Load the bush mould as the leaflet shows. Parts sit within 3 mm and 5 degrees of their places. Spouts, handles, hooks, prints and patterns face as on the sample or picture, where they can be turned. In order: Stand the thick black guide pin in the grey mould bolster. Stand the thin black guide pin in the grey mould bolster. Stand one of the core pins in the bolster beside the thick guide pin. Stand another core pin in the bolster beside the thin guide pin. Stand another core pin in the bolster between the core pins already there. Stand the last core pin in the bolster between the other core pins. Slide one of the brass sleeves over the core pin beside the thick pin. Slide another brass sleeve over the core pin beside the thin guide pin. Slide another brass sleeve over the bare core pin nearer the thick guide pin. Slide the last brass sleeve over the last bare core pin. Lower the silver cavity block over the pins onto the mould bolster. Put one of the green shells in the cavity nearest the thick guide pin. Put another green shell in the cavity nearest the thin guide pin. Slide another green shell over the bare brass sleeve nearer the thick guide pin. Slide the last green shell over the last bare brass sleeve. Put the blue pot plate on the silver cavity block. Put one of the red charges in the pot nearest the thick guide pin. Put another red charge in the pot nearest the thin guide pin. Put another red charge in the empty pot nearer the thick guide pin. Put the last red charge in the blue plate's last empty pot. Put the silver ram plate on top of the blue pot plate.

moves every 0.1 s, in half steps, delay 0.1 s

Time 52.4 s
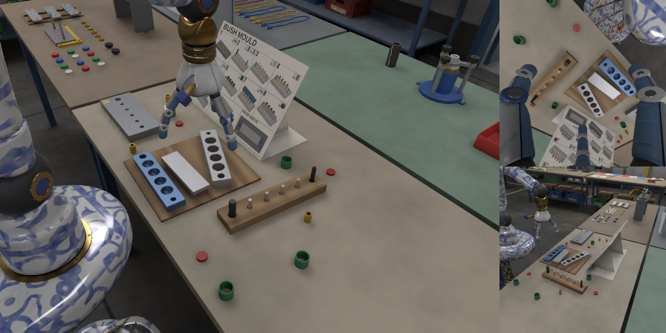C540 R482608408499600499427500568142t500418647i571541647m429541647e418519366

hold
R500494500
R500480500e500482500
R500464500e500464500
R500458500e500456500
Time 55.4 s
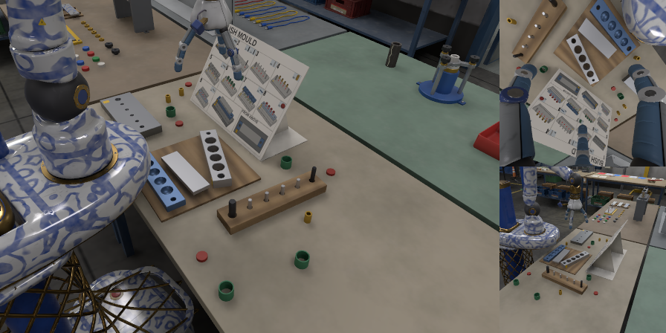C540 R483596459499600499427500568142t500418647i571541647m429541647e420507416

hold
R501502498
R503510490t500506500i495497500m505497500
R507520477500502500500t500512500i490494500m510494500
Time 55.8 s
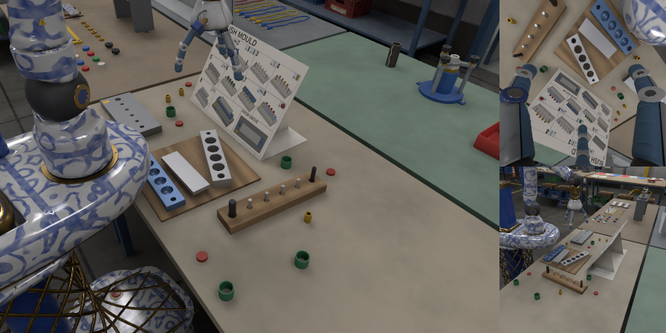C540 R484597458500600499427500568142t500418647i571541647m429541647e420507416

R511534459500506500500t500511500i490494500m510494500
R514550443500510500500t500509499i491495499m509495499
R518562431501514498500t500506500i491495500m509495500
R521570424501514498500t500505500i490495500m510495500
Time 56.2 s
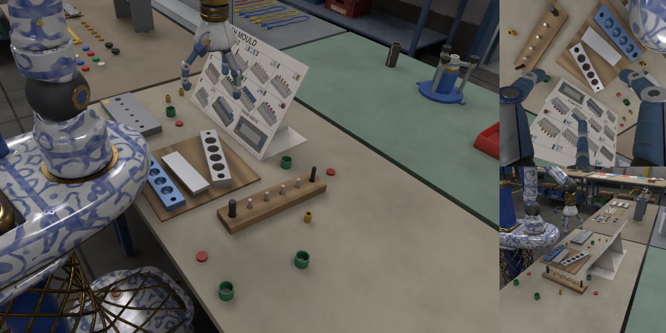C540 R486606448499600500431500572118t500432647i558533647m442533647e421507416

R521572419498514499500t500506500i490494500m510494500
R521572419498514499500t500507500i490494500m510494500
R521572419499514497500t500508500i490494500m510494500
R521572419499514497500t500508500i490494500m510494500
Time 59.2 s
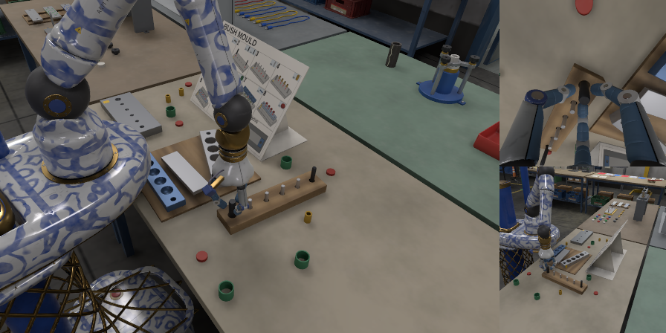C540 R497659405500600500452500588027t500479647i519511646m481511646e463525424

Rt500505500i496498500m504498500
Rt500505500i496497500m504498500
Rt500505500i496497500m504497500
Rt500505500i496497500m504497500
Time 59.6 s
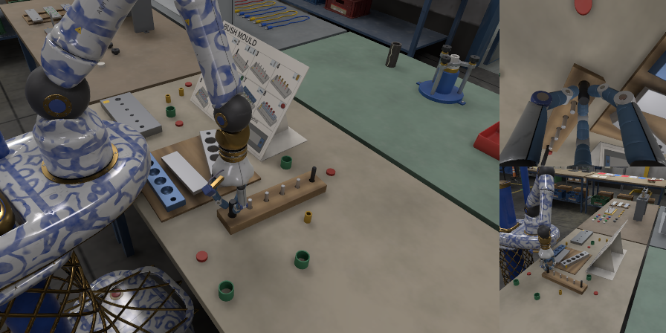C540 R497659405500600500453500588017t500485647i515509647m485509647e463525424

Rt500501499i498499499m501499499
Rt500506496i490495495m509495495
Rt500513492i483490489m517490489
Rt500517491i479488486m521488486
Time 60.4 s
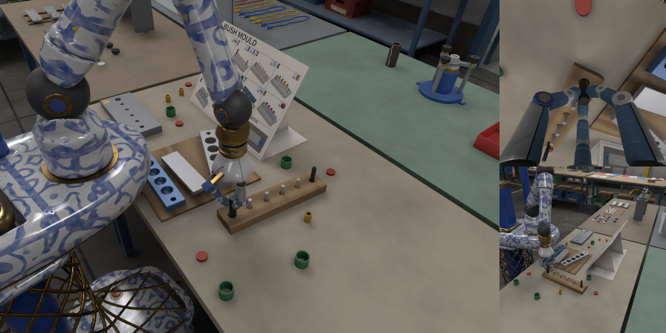C540 R497656405500600500453500588012t500488646i513507646m487508646e461523424

R488454530
R476476555
R469492578
R461498595
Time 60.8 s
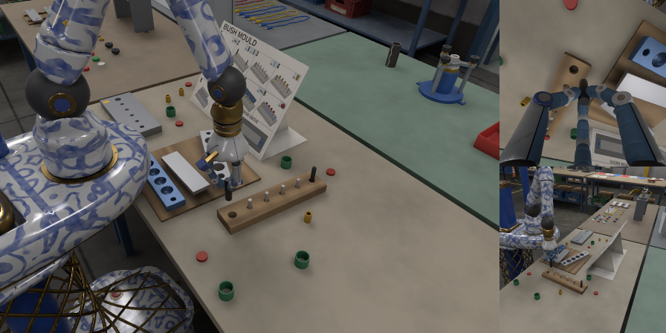C540 R493648414500600500453500588012t500488646i513507646m487508646e451518427

R454500600
R453500602
R451498601
R450498600e458498537
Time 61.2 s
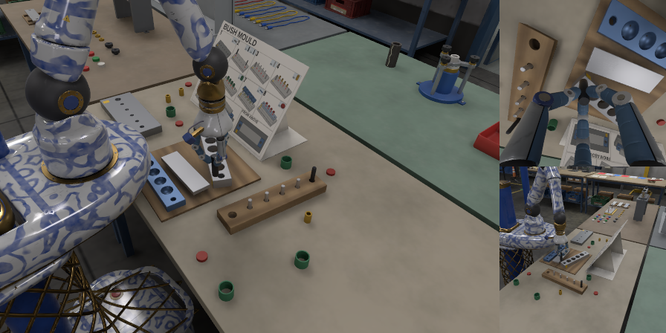C540 R484648433500600499453501588012t500488646i513507646m487508646e442516435

R446500598e458500537
R444500597e459500534
R442500597e460502532
R441498594504500502500e461504530
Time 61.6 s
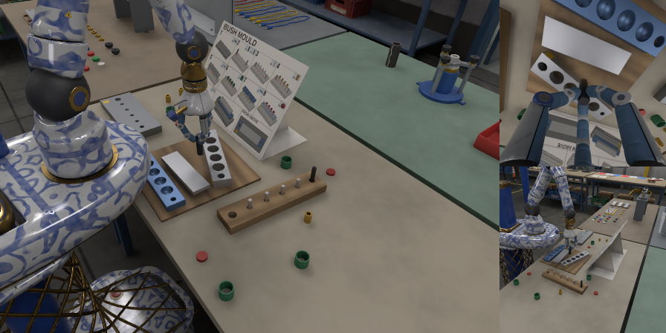C540 R473649455501600499453501588012t500488646i513507646m487508646e433516444

R438498592i479489486e459506529
R436498591
R434500590
R431500589
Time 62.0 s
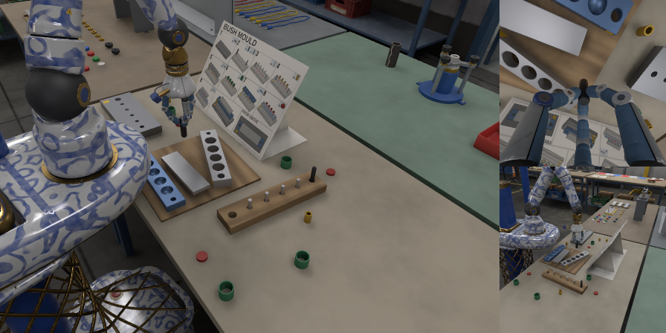C540 R459649476501600499453501588012t500488646i513507646m487508646e423517451

R430498586
R429498583
R426498580e451518528
R422500580e449522527
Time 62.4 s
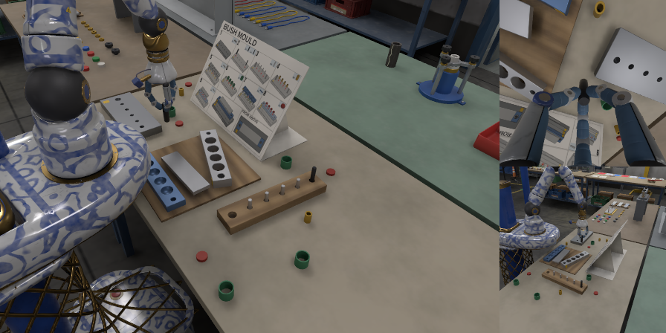C540 R442649497501600499453501588012t500488646i513507646m487508646e413520458

R422500578e455522525
R422498575e457524526
R418498574e455526525
R416500573e457528524
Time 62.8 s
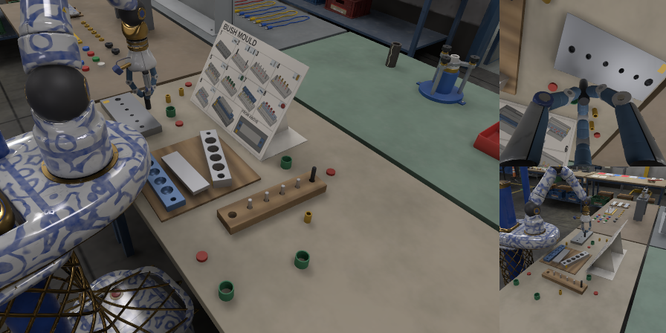C540 R424649515501600499453501588012t500488646i513507646m487508646e402525464

R415500570e458532522
R415498570e458534522
R419500563e463534522
R427502556i478490486e468534520
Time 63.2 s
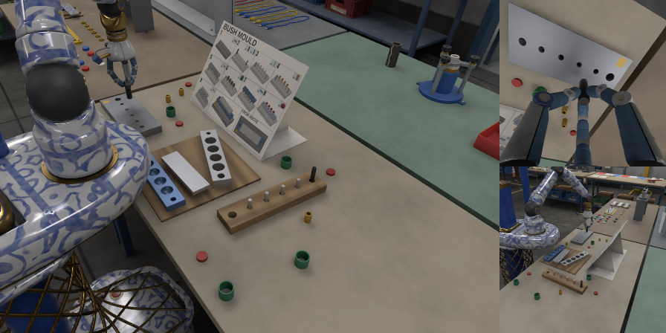C540 R405649531501600499453501588012t500488646i513507646m487508646e392533469

R444506542e476530517
R465512526e485522513
R483512512e493514510
R496506505501500503500e498504504
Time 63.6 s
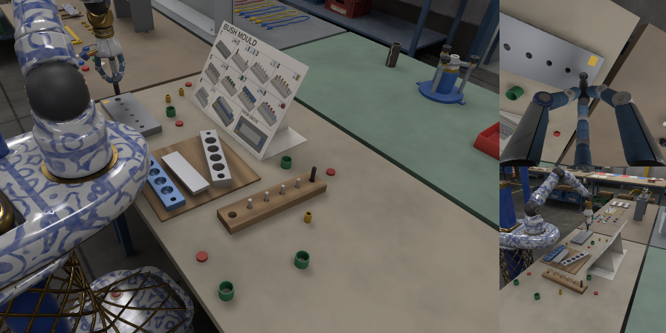C540 R394651538501600499453501588012t500488646i513508646m487508646e386540473

hold
R503498499502500501500
hold
hold
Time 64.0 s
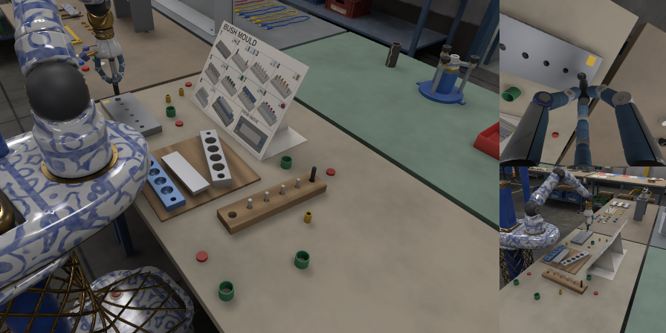C540 R394652539500600500453500588012t500488646i513508646m487508646e385540474

R501508494t500517490i475488483m524487484
R502520487t500518490i474487482m525486483
R503524490498500499500
R502526496
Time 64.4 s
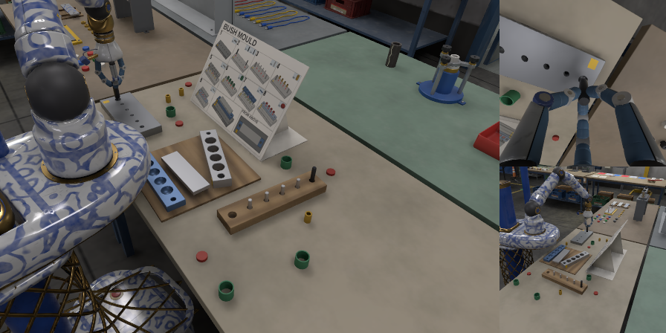C540 R394654538500600500453500588011t500488645i513508646m487508646e385540474

R500528500
R498526499
R499534497
R501536498t500518489i476486483m524486483
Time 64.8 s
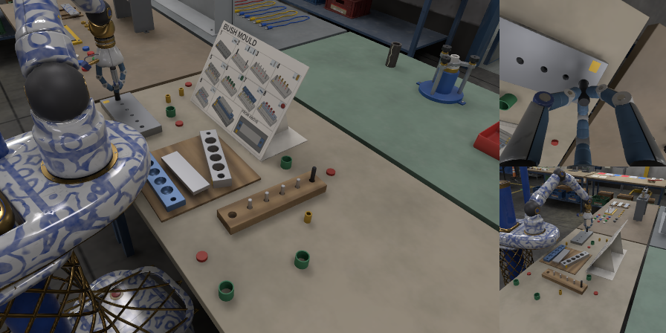C540 R394658537500600500453500588011t500489645i512507645m487507645e385543476

R501530498
hold
hold
R500508500t500514493i481489489m518489489
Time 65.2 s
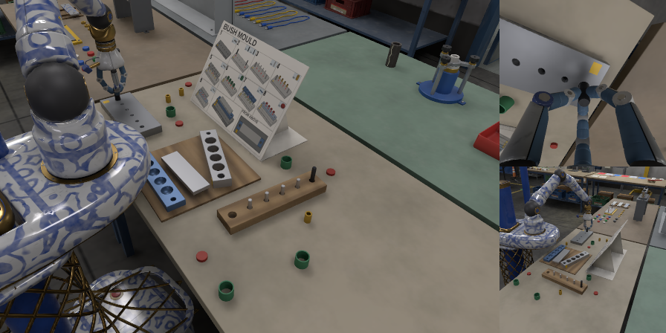C540 R394660537500600500453500588011t500489645i513507645m488507645e385544477

R500498500t500505498i493496497m507496497
R501498498t500499500i500501500m500500501
R501496498i501501500m499501500
R500484500t500499499
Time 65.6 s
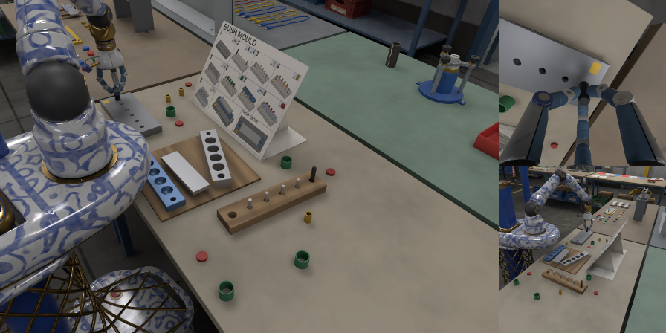C540 R394660537500600500453501588014t500487646i514508646m487508646e385544476

R501468498t500498499i501500499m499501499
R507454495t500496500i503501499m497501499
R519450489t500496500
R542466473t500495501i502502501m498501501
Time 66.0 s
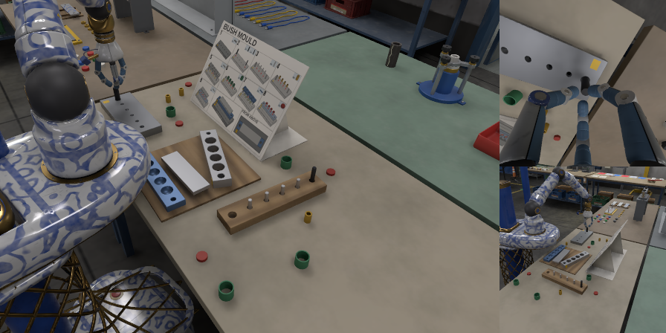C540 R395654537501600500453500588018t500485645i515509645m485509645e386540474

R566486459t500496501i502501501m498501501e527470480
R582494449t500497501i501501501e536470482
R590496441t500498501e542468482
R593498440i501501501e545472484
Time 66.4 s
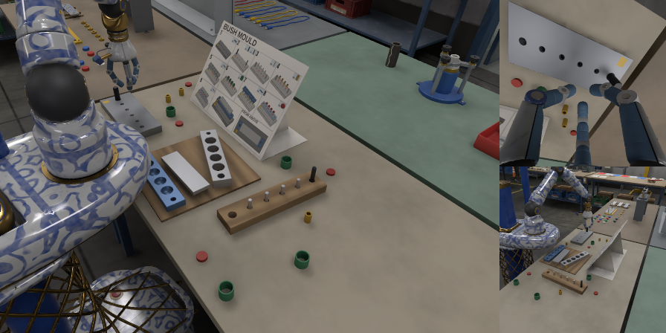C540 R411649527500600500453500588026t500479646i518510646m482510646e393532469

R595498441e547476485
R595498441e548478483
R596498440e550480484
R593496440e549484486
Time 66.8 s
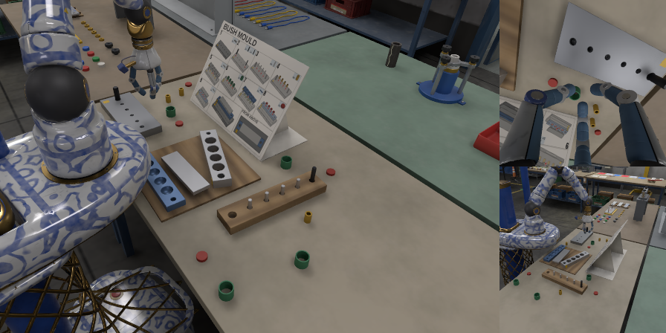C540 R429648515500600500453500588027t500478647i519511647m482510646e404526465

R593496440e549486486
R593498440e549490486
R595498441e548492488
R595496441
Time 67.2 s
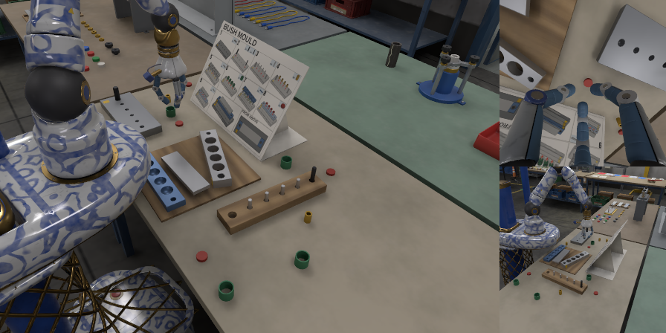C540 R452648500499600500453500588027t500478647i519511647m482510646e415523461

R593498440
R593498440
R595496441499500497500
R595496441
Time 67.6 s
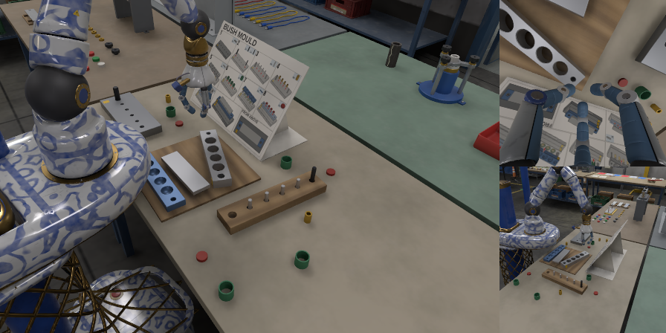C540 R473647487499600500453500588027t500478647i519511647m482510646e428522458

R594498439e551510491
R593498440e550514493
R593496440e552514489
R593496440e555516487
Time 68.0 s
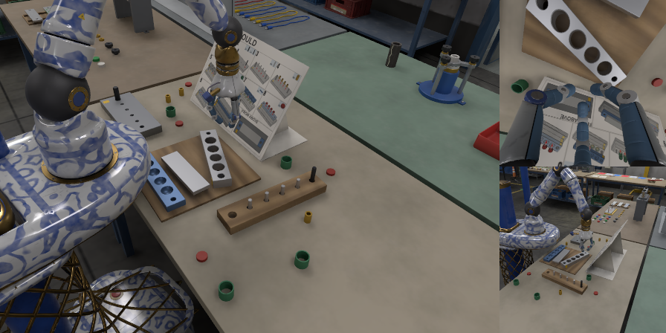C540 R494646473500600500453500588027t500478647i519511647m482510646e440524456

R593498440e556520485
R591498440e556524485
R593496440
R593496440
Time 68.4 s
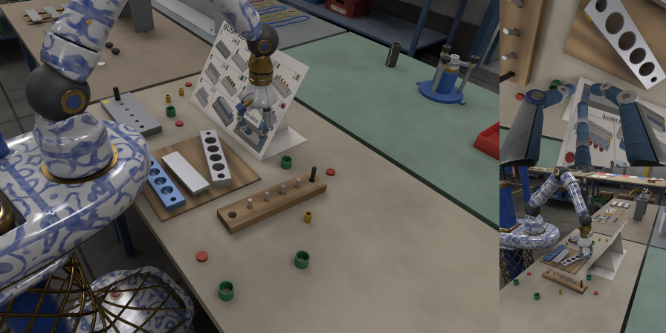C540 R515646460499600500453500588027t500478647i519511647m482510646e453529452

R593498440
R593498440
R590496441e558540477
R581498448e550540480
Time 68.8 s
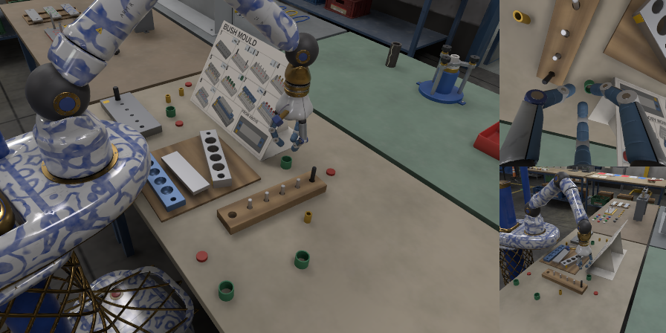C540 R533645448499600500453500588027t500478647i519511647m482510646e467536447

R570502456
R549508468
R527514482
R512510494
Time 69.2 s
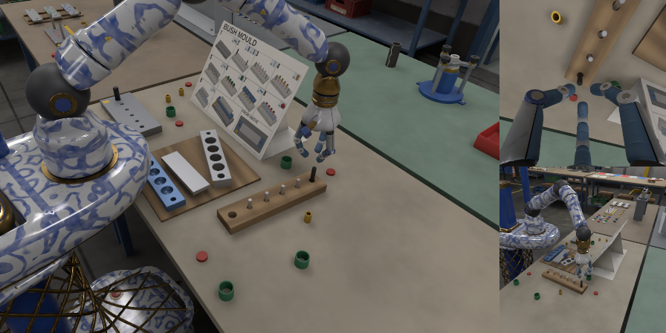C540 R549646438499600500453500588027t500478647i519511647m482510646e477545442

hold
hold
hold
R501512498
